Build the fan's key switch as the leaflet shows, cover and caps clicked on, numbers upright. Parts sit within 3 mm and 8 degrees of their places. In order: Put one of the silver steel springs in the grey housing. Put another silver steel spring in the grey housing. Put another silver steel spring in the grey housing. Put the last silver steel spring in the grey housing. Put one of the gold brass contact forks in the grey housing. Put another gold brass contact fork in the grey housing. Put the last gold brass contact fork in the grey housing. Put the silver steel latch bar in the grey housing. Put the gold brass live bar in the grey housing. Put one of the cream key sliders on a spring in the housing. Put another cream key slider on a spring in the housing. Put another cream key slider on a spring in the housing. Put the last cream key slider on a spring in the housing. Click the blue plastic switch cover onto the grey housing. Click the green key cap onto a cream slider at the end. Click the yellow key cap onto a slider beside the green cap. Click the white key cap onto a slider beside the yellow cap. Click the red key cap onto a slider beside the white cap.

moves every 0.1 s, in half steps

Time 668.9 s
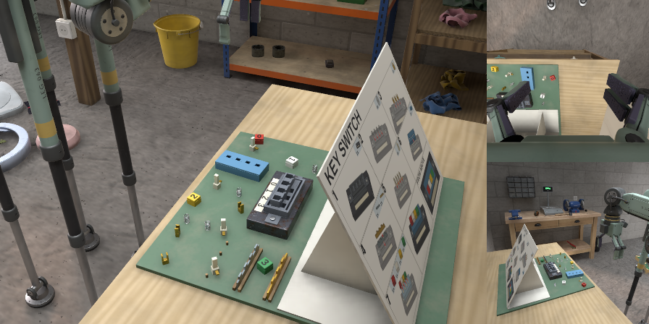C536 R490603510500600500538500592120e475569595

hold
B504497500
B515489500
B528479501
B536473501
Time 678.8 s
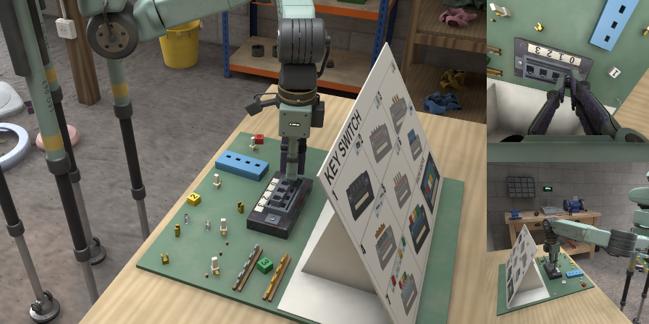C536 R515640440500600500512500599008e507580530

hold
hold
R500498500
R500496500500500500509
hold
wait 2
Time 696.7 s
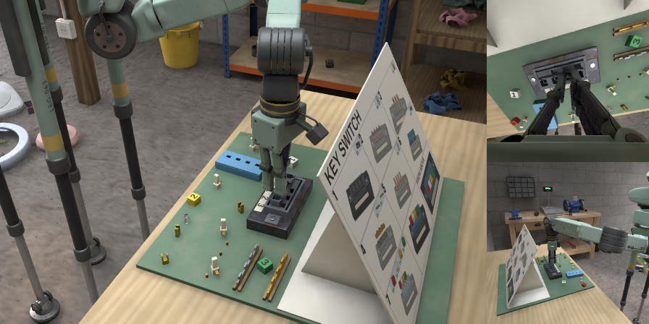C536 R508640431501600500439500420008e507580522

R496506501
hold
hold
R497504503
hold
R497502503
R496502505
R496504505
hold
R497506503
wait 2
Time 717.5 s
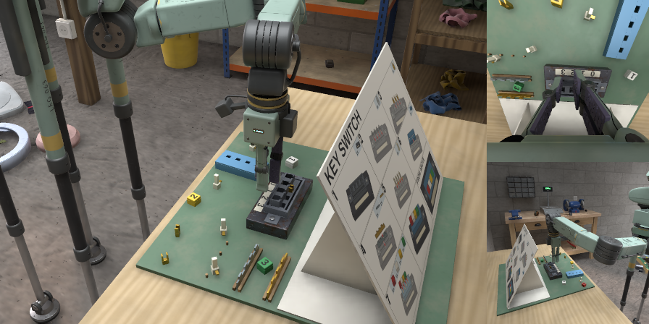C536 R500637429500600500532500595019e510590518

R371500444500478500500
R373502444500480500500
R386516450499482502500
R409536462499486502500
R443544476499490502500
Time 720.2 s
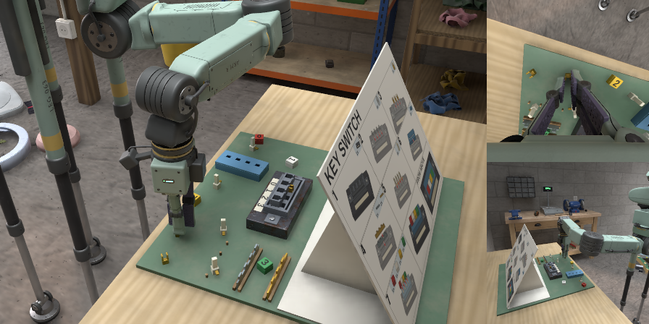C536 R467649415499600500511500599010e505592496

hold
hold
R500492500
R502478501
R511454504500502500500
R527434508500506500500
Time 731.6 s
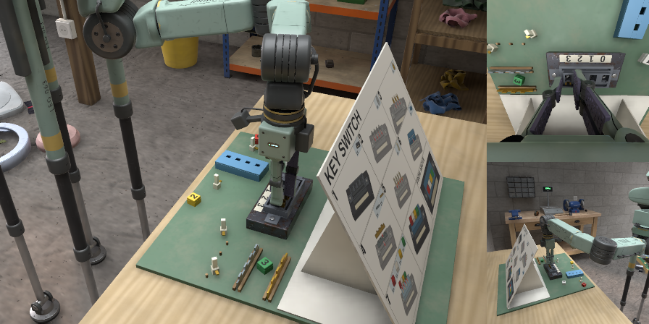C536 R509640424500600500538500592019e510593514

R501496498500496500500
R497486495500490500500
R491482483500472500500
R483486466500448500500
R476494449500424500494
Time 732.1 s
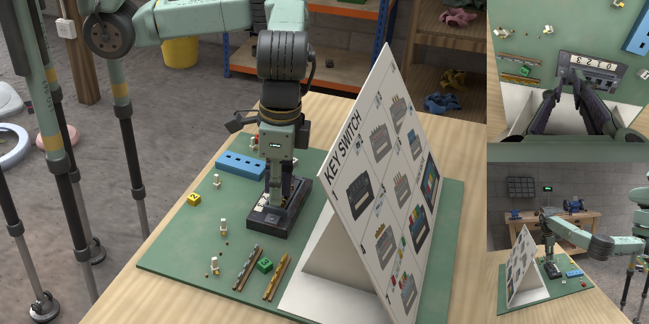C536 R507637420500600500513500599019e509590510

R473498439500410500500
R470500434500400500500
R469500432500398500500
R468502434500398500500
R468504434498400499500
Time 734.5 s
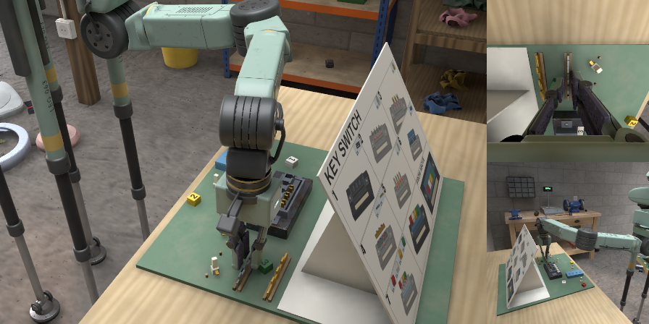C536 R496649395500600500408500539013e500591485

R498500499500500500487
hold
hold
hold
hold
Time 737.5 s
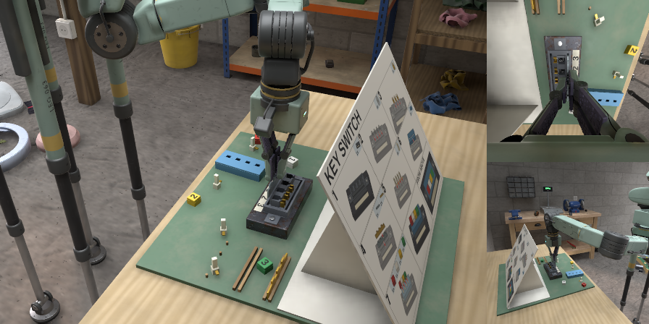C536 R508635434500600500408500539002e509584524

R498522501
R498524501
R500516500
R502508499
R504504499
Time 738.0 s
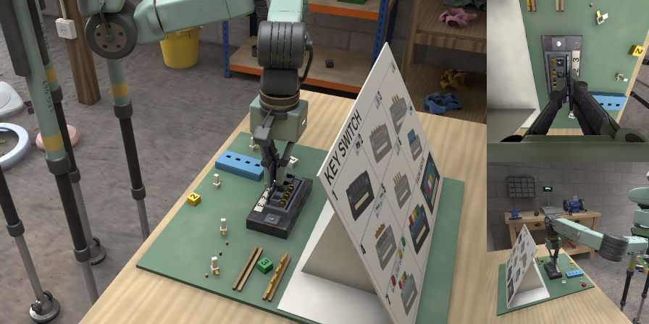C536 R508639434500600500408500539002e509586524

R502506499
R502508501
R500506500
hold
hold
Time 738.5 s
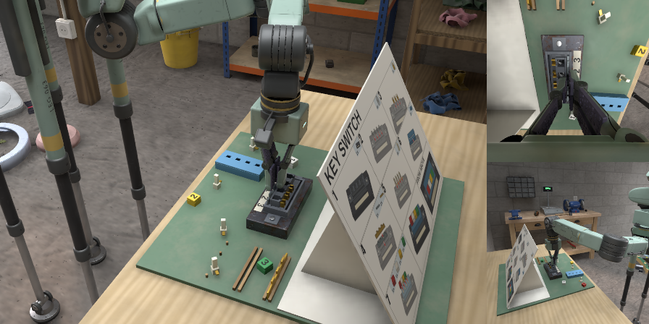C536 R508640434500600500408500539002e509587524

R500500500500500500510
R500500500500500500507
hold
hold
R499496496
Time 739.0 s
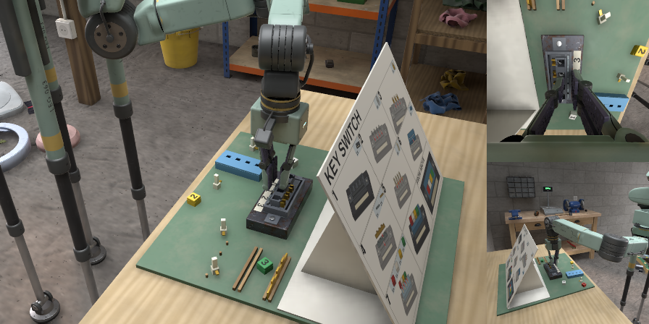C536 R508640434500600500408500539013e509586524

R500486487
R499482464
R497486434
R498494405
R498498384
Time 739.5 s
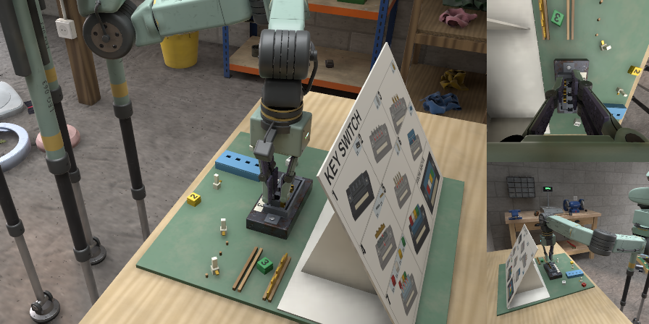C536 R508637418499600500408499539013e508585511

R497502374
R496506375499498498500
R497518393
R497534420
R499542449
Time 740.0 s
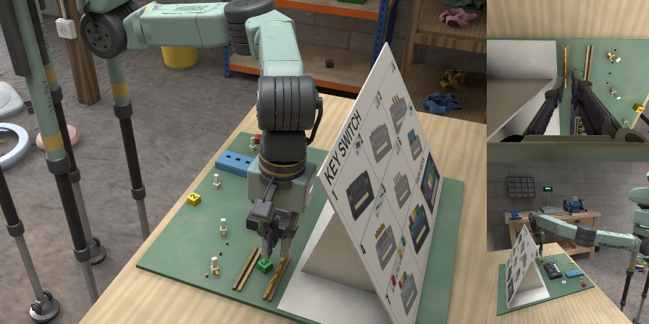C536 R507640393500600501408499538013e498589482

R501536477
R502522494
hold
hold
hold
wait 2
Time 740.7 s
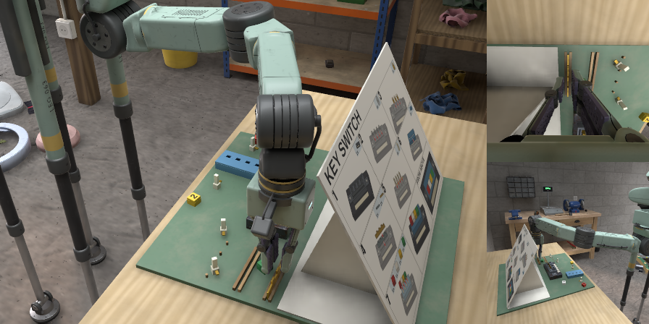C536 R507645390500600500408500538013e497591480

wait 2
R500508500
R500516500
R500520500
R500514500
hold
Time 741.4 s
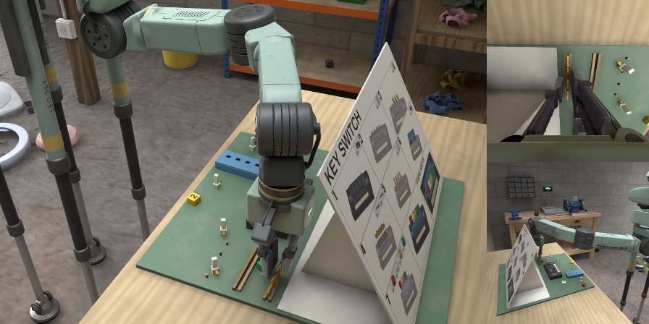C536 R507648390500600500408500538013e497593480

hold
R502500501500500500487
hold
R500500500
hold
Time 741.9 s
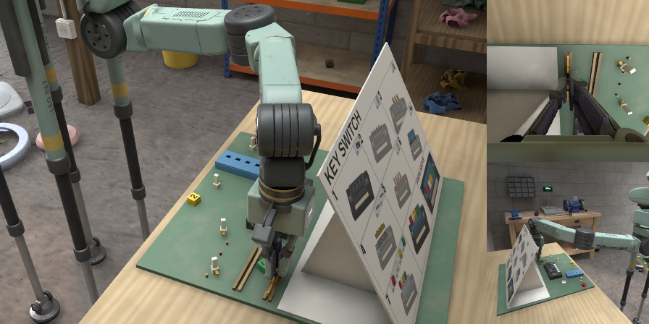C536 R507649390500600500408500538003e497593480

hold
hold
hold
hold
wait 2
R500490500
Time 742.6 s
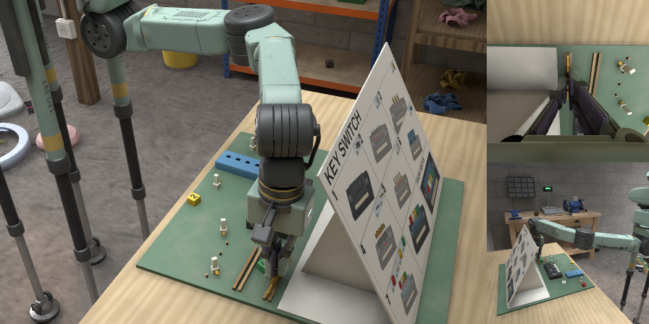C536 R507649390500600500408500538002e497593480

R501476502
R504450516
R508432536
R516436570
R523456601
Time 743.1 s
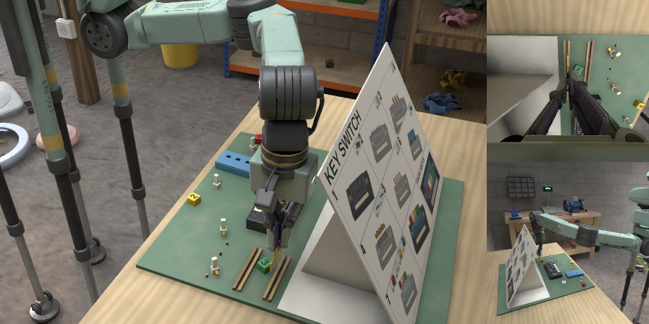C536 R509637397501600499408501538002e500586487

R528478626
R527492630
R524500618
R519502596
R513508560
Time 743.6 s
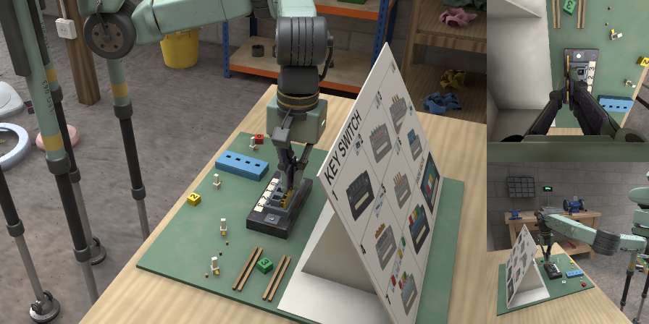C536 R515634427501600499408501538002e508583517

R508512530
R502510507
hold
hold
hold
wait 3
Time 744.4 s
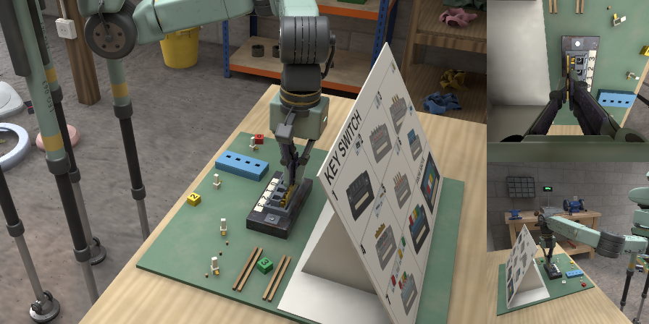C536 R516636431500600500408500538002e508584520

R499508502500502500500
R499516502
R499518502
R498516499
R500510500
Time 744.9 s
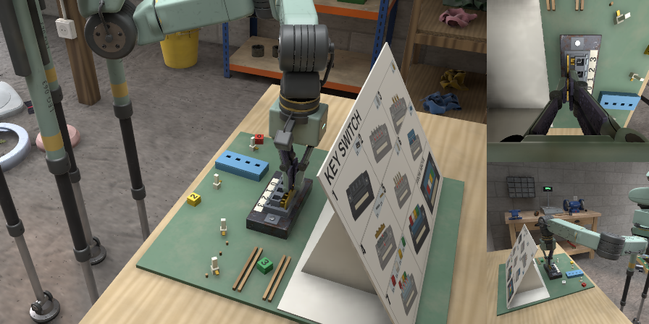C536 R516639431500600500408500539002e509586521

R502504499
R502502499
R500504500
R500504500
hold
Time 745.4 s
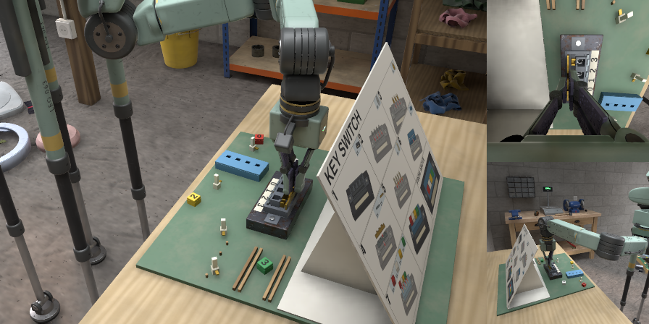C536 R516640431500600500408500539002e509586521

hold
R500500500500500500510
R500500500500500500507
hold
hold
R498498499
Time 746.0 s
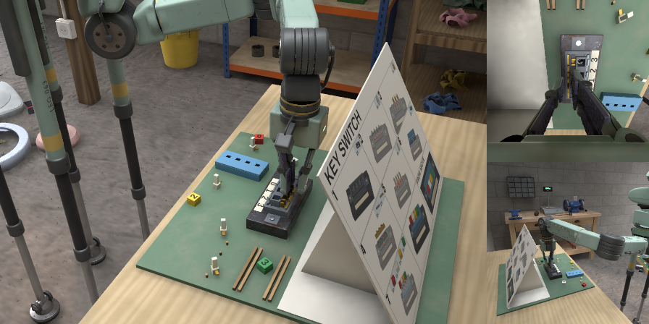C536 R516640431500600500408500539013e509586521

R490490497500496500500
R480482492500492500500
R450484478500480500500
R421492465500466500504
R396498456500456500500
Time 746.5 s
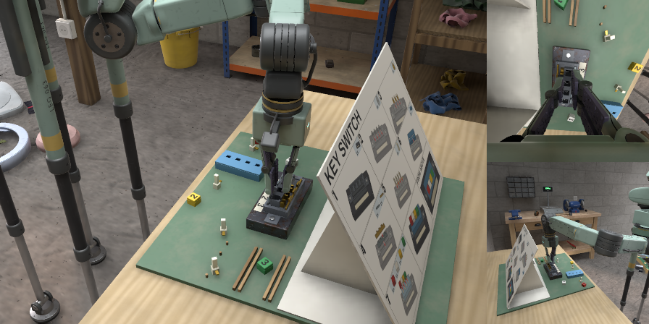C536 R506637427500600500403500526013e508583517

R386502455500454500500
R401514461500460500500
R427526471499470502500
R461530484499484502500
R483526493499492502500e503518490
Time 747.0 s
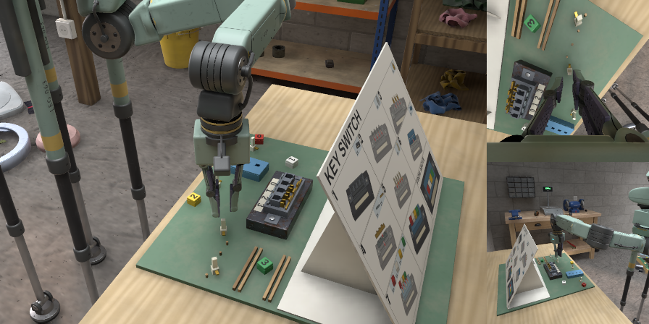C536 R486641418500600500400500497017e505581506

R498514499
hold
hold
hold
hold
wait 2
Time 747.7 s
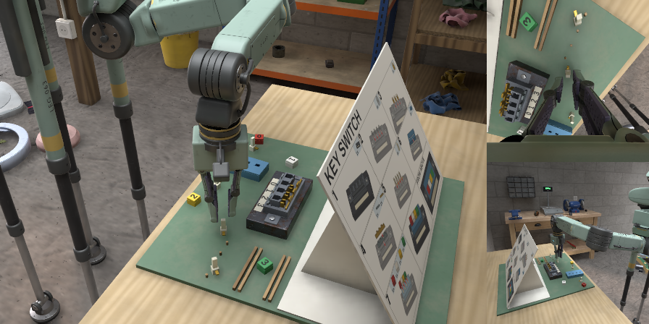C536 R485643418500600500400500495017e506583506

R501510498
R501520498500502500500
R500526500
R499524502
R499518502
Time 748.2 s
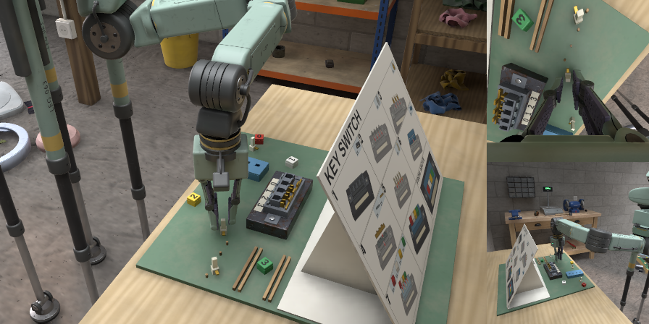C536 R485648418500600500400500496017e506585506

R500512500
R501506498
hold
R500500500
R500500500500500500483
hold
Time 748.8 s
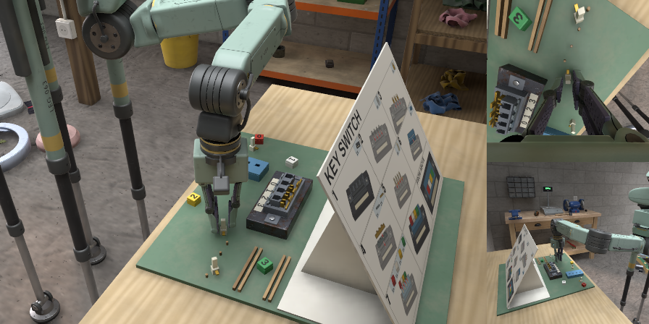C536 R485649418500600500400500496017e506586506

hold
hold
hold
hold
hold
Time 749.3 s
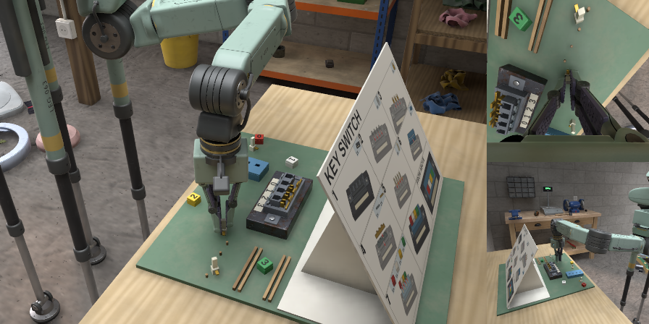C536 R485649418500600500400500496007e506586506

hold
hold
hold
R500490500
R501476502500498500500
R512448510500488500500
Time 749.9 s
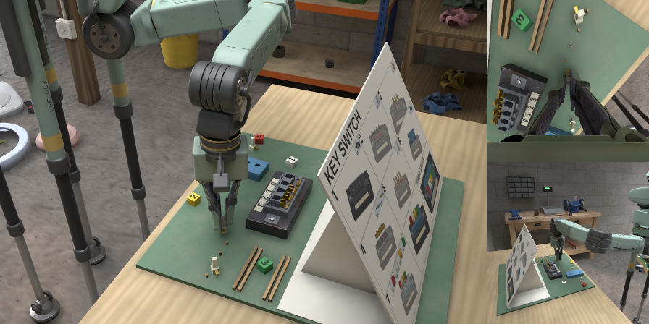C536 R485648418500600500400500496007e506585506

R525430520500472500500
R548432540500444500500
R570450559500418500500
R587474571500402500500
R589492571500398500500e507504573
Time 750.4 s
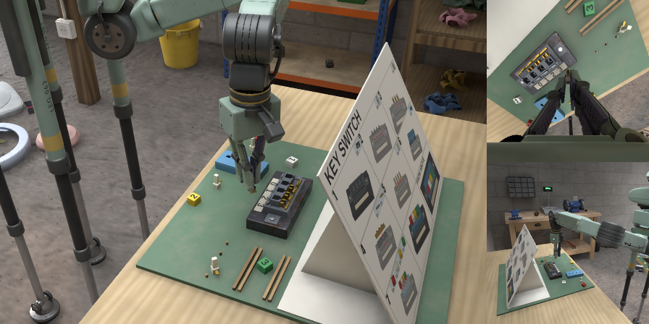C536 R496634427500600499413500452007e505575520

R579500564502408501500e508518561
R567502554502422501500e504510549
R541506536502450499500
R519510519501476498500
R505510504
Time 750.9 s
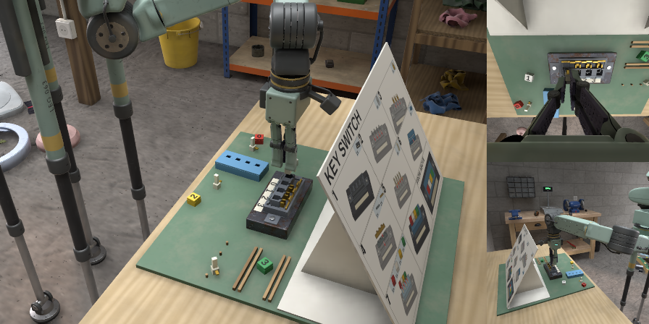C536 R512634441500600500460500408007e506578531

hold
R498500499500500500500
R500500500
hold
hold
hold
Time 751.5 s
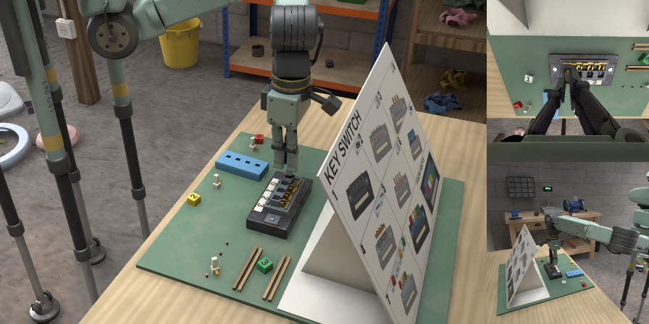C536 R513635441500600500462500408007e507578531

R499506502
R499510502
R500510500
R499506498
R499506498
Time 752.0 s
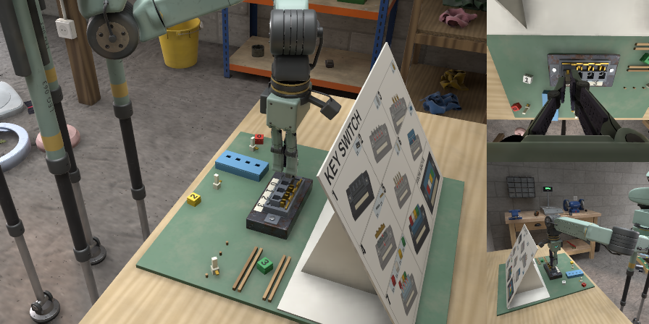C536 R513637441500600500461500408007e507578531

R500506500
R500508500
R500508500
R500506500
hold
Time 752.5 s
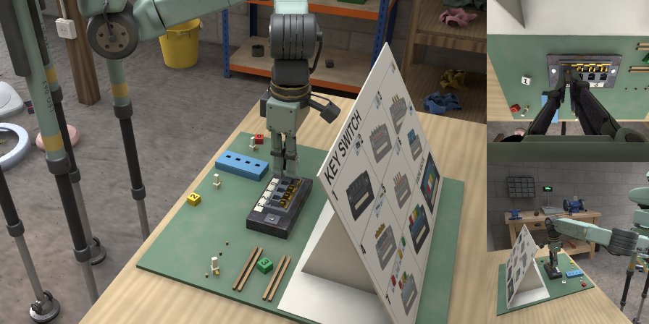C536 R513639441500600500461500408007e507579531

hold
hold
R500500500500500500510
R500500500500500500509
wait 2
R500494500
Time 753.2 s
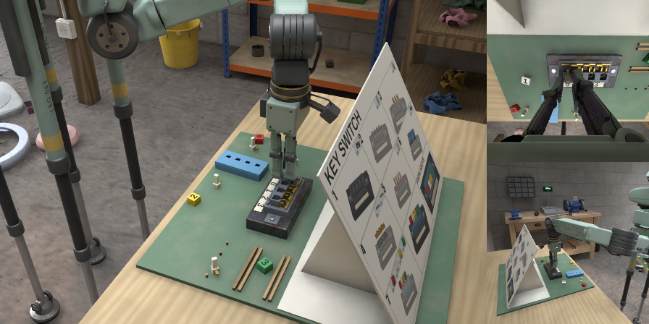C536 R513639441500600500461500408016e507579531

R500480500
R499468502
R496462501
R476468503500504500500
R445484510500510500500
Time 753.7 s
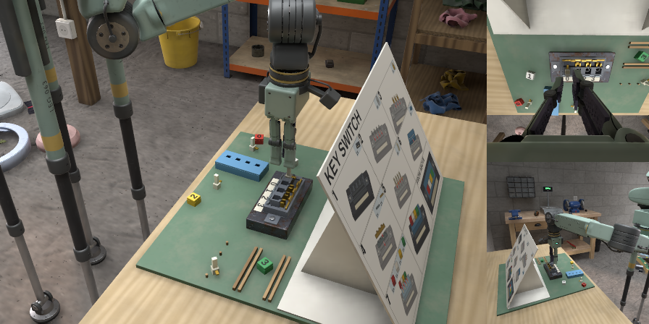C536 R511631441500600500461500408016e506576531

R409502518500516500500
R380512522500520500500e499500516
R382530522502520501500e513534506
R404552519501516502500e518550497
R440560511501510502500
